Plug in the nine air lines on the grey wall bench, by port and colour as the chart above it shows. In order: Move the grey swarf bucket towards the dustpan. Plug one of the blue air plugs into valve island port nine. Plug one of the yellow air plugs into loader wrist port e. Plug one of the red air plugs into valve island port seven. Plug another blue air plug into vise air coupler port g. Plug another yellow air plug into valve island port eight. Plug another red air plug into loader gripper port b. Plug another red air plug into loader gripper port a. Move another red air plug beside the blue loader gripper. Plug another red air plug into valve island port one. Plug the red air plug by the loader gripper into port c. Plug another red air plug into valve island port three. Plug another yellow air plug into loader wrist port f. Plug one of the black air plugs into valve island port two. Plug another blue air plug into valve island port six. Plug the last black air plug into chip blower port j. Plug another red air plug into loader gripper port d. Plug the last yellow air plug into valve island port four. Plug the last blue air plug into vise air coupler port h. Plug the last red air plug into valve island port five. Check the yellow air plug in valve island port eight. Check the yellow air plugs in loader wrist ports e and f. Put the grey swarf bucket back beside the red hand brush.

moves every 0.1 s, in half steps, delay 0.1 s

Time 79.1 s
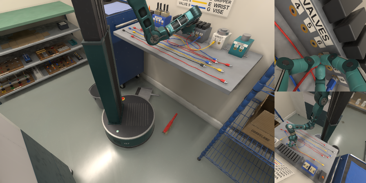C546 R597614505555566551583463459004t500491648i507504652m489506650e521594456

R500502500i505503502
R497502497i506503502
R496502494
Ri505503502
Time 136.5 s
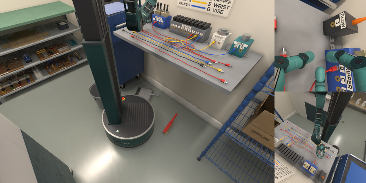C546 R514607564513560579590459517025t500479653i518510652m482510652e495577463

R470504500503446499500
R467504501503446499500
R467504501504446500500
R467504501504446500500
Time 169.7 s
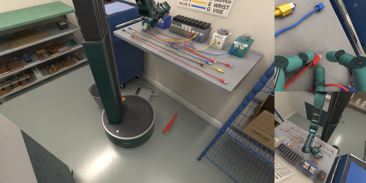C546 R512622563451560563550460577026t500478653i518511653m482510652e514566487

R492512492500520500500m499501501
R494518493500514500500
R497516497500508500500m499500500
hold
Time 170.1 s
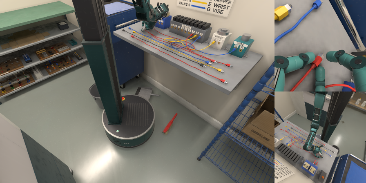C546 R511623562459560569559459570024t500481651i518511653m483510652e510569481

R500514500
R502514501t500496502
Rm497502502
Rt500498502i497498500m499500502
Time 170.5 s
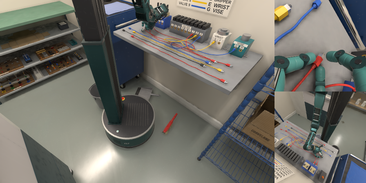C546 R511624562459559569559460570022t500482651i518511653m484509651e510570480

Rt500502502i495497500m502499502
Rm503498501
Rt500503501i495497499m503498500
R498512499t500497500i495497499m499501500
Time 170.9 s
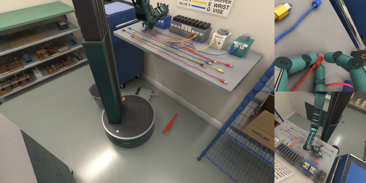C546 R512624562459560569559460570014t500485652i514508653m486508652e510570480

Rt500497500i495497500
hold
Ri496498500
Ri495497500
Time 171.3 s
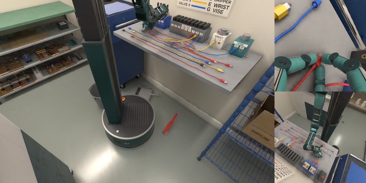C546 R512624562460560569559459570011t500485651i509505653m486508651e510570480

Ri495497500
Ri495497500
Rt500498501i498499498m499500500
Rt500508497i486492490m511493494
Rt500503499i492495494m506497497
Rm506497498
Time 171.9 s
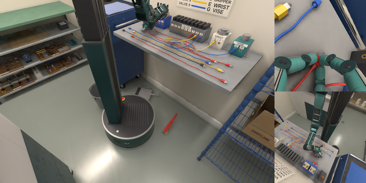C546 R512624562459560569559459569007t500486651i505503652m487507651e510570480

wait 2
R499506497i494497496m504498498
R501500494498500499500t500498500i502501498m500500499
R510486482506500501500t500495501i510506500m496502501
R518470469515500500500t500494501i514508501m495503501
R524460460520502500500i512507502m495503502
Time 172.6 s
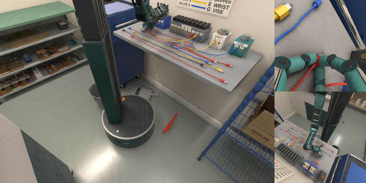C546 R513622560460558571559458568013t500482651i509505651m486508651e509572476

R521464461520502500500m497502501
R515478476
hold
hold
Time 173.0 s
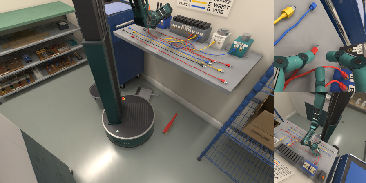C546 R516616554461550577560451563025t500479652i518510652m482510653e507574470

hold
hold
hold
R485508520489502500500
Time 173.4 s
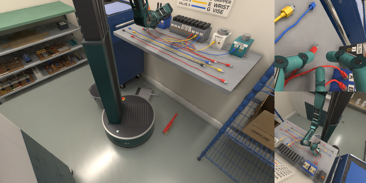C546 R517616554460550577560451563026t500479652i518511653m482511653e507574471

R473516538480502500500
R473526543478502501500
R478530530482502501500
R479522508
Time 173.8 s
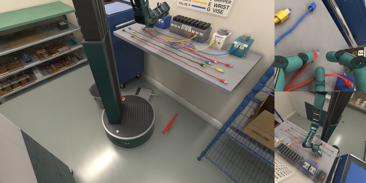C546 R513619560461558572561458567026t500479652i518511653m482511653e508572476

R477510492
R473504482
R474500484
R482500490
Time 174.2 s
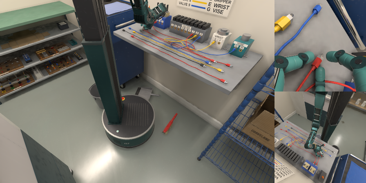C546 R508622560461561570561460568026t500479652i518511653m482511653e506572476

hold
hold
hold
R503500499500492500500
